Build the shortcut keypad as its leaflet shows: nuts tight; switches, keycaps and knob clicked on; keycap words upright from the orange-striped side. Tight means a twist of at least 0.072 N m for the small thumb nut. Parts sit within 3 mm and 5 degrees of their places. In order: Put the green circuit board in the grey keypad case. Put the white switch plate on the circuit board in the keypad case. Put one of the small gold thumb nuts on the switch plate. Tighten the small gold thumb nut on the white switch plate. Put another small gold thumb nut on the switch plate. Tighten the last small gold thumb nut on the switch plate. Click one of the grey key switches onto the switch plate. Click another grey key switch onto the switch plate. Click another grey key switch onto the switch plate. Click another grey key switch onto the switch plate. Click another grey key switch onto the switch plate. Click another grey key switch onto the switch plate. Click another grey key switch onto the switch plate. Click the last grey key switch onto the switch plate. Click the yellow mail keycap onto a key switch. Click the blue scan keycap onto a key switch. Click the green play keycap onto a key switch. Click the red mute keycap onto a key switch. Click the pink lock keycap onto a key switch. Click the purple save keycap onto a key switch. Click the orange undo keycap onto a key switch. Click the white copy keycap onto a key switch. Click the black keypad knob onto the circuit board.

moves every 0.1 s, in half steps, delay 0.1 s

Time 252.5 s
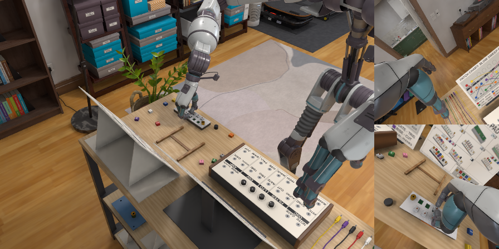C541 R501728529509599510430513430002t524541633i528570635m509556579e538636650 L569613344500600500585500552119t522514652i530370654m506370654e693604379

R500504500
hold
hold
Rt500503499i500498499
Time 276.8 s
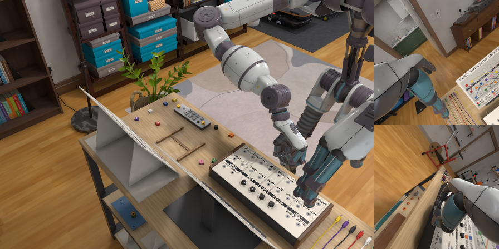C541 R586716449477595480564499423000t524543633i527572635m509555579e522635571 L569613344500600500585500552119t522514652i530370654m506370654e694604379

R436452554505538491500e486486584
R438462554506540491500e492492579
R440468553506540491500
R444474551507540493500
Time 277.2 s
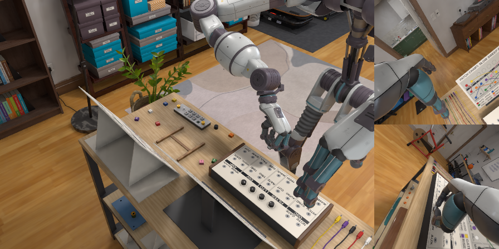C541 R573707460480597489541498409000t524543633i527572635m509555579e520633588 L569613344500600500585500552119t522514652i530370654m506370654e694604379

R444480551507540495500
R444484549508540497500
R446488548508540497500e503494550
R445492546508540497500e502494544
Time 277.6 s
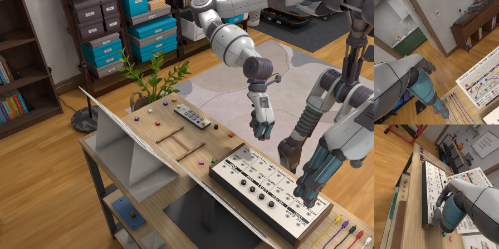C541 R563704470481598498517501401000t524543633i527572635m509555579e521634597 L569613344500600500585500552119t522514652i530370654m506370654e694604379

R445496546508540499500e503496540
R448502548508540501500e504502536
R447500546508540501500e504498534
R445504546509540503500e505498530
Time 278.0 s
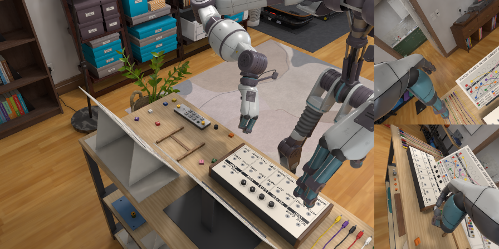C541 R551703482484598509485507401000t524543633i527572635m509555579e522633608 L569613344500600500585500552119t522514652i530370654m506370654e694604379

R446506548509540503500e505500528
R444508549509540505500e505500526
R444514551509540505500e504502522
R442518549509540506500e504502520
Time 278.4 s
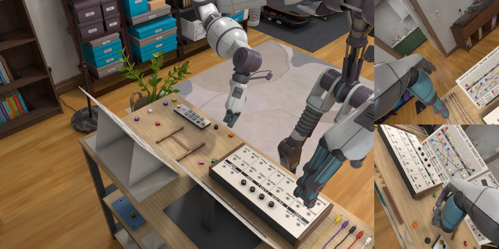C541 R540705492487597518458511410000t524543633i527572635m509555579e523633614 L569613344500600500585500552119t522514652i530370654m506370654e694604379

R438524554510540508500e505506517
R437530556510538508500e507508517
R437536556510538508500e507510517
R435542558510536508500e507510517
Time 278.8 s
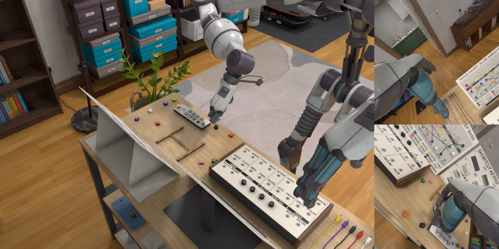C541 R528710504489595528434514426000t524543633i527572635m509555579e524634619 L569613344500600500585500552119t522514652i530370654m506370654e694604379

R435546558510532508500
R439548556507522507500
R444544549505514507500
R456538540503508504500
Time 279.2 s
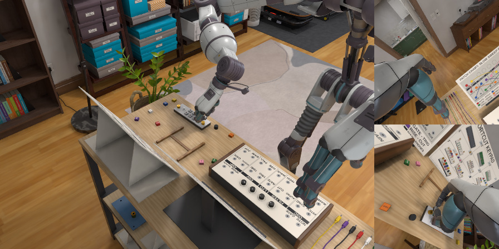C541 R516718515490594534422514439000t524543633i527572635m509555579e526636622 L569613344500600500585500552119t522514652i530370654m506370654e693604379

R471534530
R482526515e504498509
R493520507
R498510500
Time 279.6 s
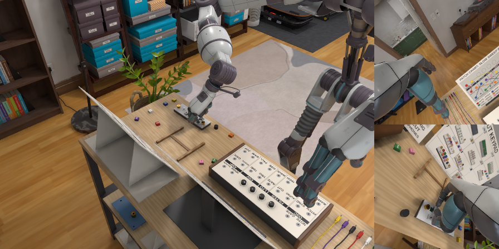C541 R511725520490593535421514441000t524543633i527572635m509555579e528637627 L569613344500600500585500552119t522514652i530370654m506370654e693604379

hold
hold
hold
hold
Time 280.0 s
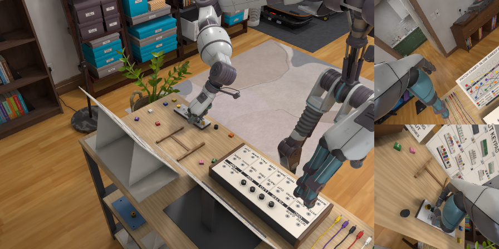C541 R511725520490593535421514441000t524543633i527572635m509555579e528637627 L569613344500600500585500552119t522514652i530370654m506370654e694604379

hold
R500506500
R498512500502500502500
R500514500
R500512500
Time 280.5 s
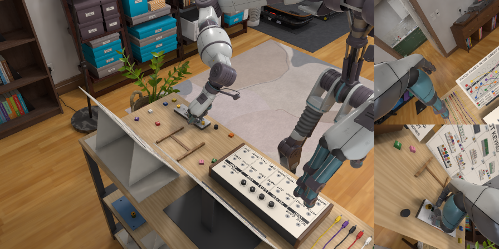C541 R511727520489593536420514441000t524543633i527572635m509555579e528638626 L569613344500600500585500552119t522514652i530370654m506370654e694604379

hold
hold
hold
hold
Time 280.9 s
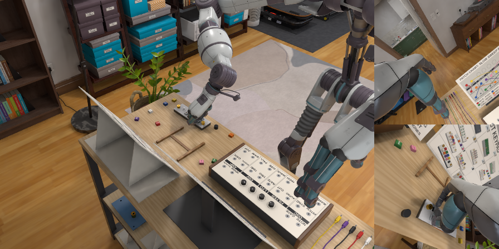C541 R511727520489593536420513441001t524542634i528571634m509555579e528638626 L569613344500600500585500552119t522514652i530370654m506370654e694604379

R500500500
R500494500
hold
Rt501507497
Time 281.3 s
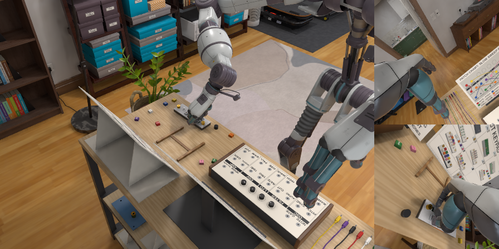C541 R511727520489593536421514441000t524543634i528571635m509555579e528638626 L569613344500600500585500552119t522514652i530370654m506370654e693604379

R500500502
hold
hold
hold
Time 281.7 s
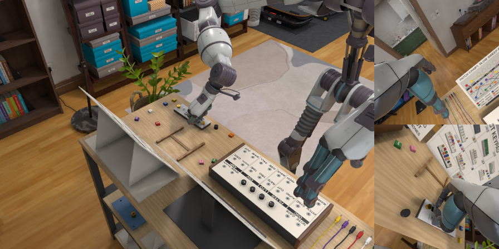C541 R511727520489593536421514441000t524543634i528571635m509555579e528638626 L569613344500600500585500552119t522514652i530370654m506370654e694604379

R498504500500502498500
R498506500500504498500
R498508500
R498510500
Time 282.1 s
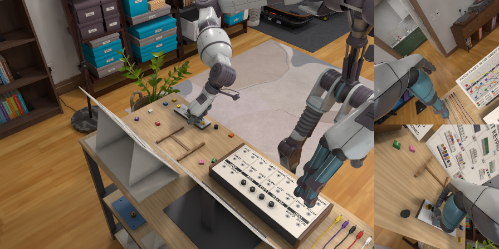C541 R511727520491593536420514442000t524543633i528571635m509555579e528638626 L569613344500600500585500552119t522514652i530370654m506370654e694604379

R498510500
hold
hold
hold
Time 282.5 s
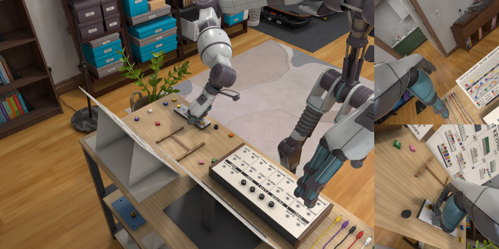C541 R511727520491593536420514442000t524544633i528568633m509555579e528639626 L569613344500600500585500552119t522514652i530370654m506370654e694604379

R496500501
R496496501
R496496501
Ri500497500
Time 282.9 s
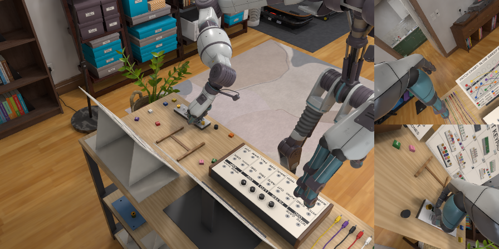C541 R510727520491593536420514442000t524544633i528568634m509555579e528638626 L569613344500600500585500552119t522514652i530370654m506370654e693604379

hold
hold
Rt500503499
R500500500t500502500i500498500m500500501
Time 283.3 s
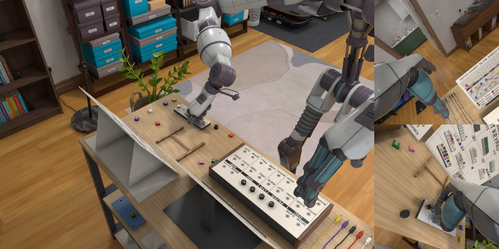C541 R510727520491593536420514442000t525548631i528566634m509555579e528638626 L569613344500600500585500552119t522514652i530370654m506370654e694604379

R500500500t500497502i500501502m500499514
R498502498t500498501i500502501
R498506498t500501500i500499500m500500510
R498508498t500505499i500497499m500501499
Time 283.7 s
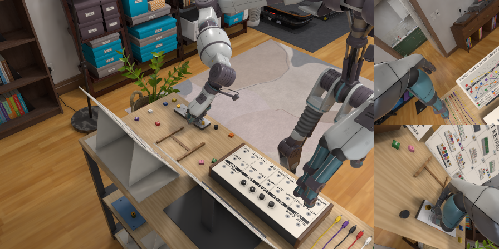C541 R510727520491593536420514442000t524546632i528567635m509554592e528638626 L569613344500600500585500552119t522514652i530370654m506370654e694604379

R500510500t501506498i501495498m500500496
R498510500m500500496
Rm500500496
Rm500500496
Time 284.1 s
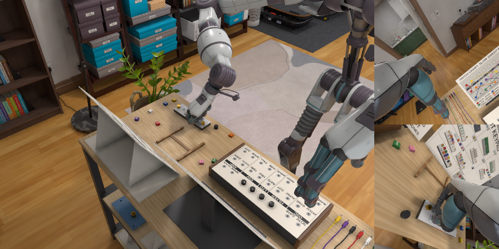C541 R510727520491593536420514442000t524547632i528565634m509555587e528639626 L569613344500600500585500552119t522514652i530370654m506370654e694604379

Rm500500496
Rm500500496
hold
Rm500500496
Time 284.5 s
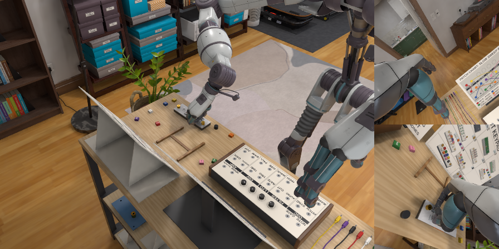C541 R510727520491593536420514442000t524547632i528565634m509555583e528639626 L569613344500600500585500552119t522514652i530370654m506370654e693604379

R496504501
R496498501
Rm500501498
hold
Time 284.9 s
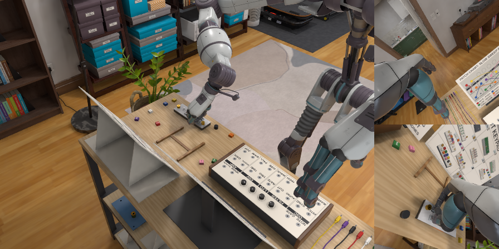C541 R510727520491593536420514442000t524547632i528565634m509555580e528639626 L569613344500600500585500552119t522514652i530370654m506370654e694604379

R500500500i500498499
R500500500i500497498
Rt501503499i500498499
Rt500502500i500499500m500500502
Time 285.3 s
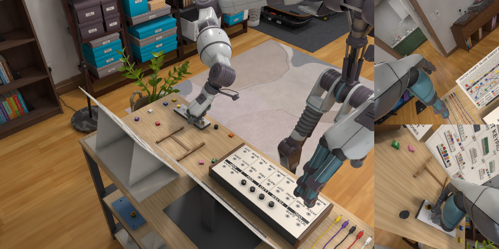C541 R510727520491593536420514442000t524548633i528565634m509556578e528638626 L569613344500600500585500552119t522514652i530370654m506370654e694604379

Rm500499503
R502502502m500499504
R505506505
R505510505m500500502
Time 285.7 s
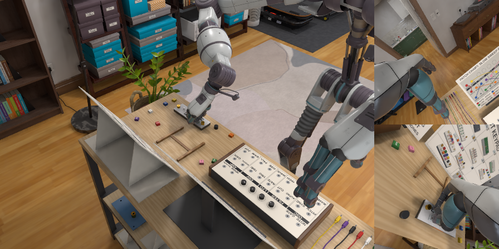C541 R510727520491593536420514442000t524548633i528565635m509555582e528638626 L569613344500600500585500552119t522514652i530370654m506370654e694604379

R503510504t500503499
R500510502500500500500t501503498i500498499
Rt501504498m500500499
Ri500497499m500501498
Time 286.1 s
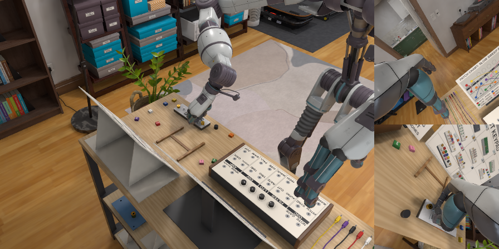C541 R511727520490593535420513442000t524548633i528565634m509555583e528639626 L569613344500600500585500552119t522514652i530370654m506370654e694604379

Rt501505498m500501497
Rt501506498i500496499m500501497
hold
Ri501496499
R501504504
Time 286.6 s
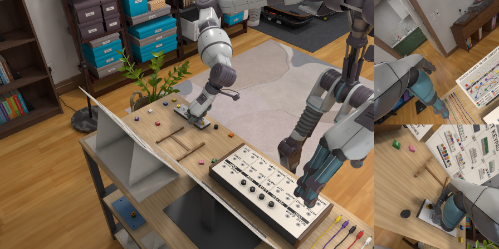C541 R511727520490593535420513442000t524548633i528565634m509556579e528639626 L569613344500600500585500552119t522514652i530370654m506370654e694604379

R501498504
hold
hold
R500500500
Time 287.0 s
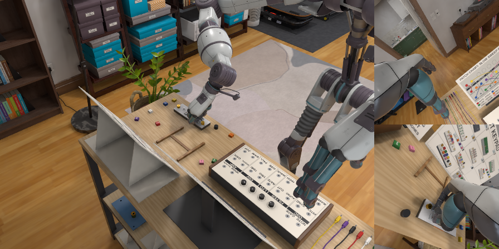C541 R511727520490593536420514442000t524548633i528566635m509556579e528639627 L569613344500600500585500552119t522514652i530370654m506370654e693604379

Rt501504498i500497499
Rt501502499i500498500m500500501
Rm500499503
hold
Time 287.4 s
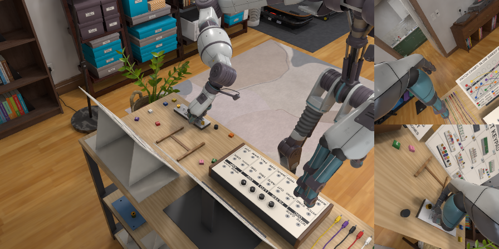C541 R511727520490593536420514442000t524548633i528565635m509556579e528639626 L569613344500600500585500552119t522514652i530370654m506370654e694604379

R496504501i500498499m500499503
R494506501t500503499
R496508501i500498499e497496496
R496512503t501504498i501497499
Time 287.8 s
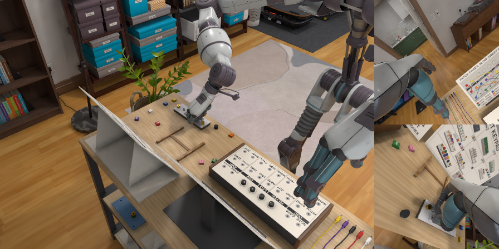C541 R510727520490593536420514442000t524548633i528565635m509555583e528638626 L569613344500600500585500552119t522514652i530370654m506370654e694604379

Rt501505498m500500499
Rm500501498
Rt501506498i500496499m500501497
Rt501507497i500496498m500501497
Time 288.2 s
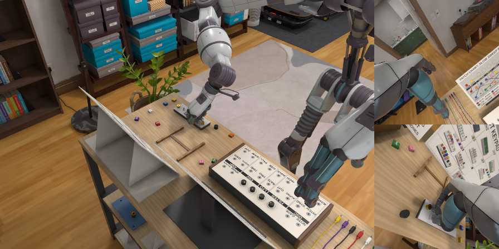C541 R510727520490593535420514442000t524547633i528565635m509555581e528638626 L569613344500600500585500552119t522514652i530370654m506370654e694604379

hold
hold
R496504503
R496500503
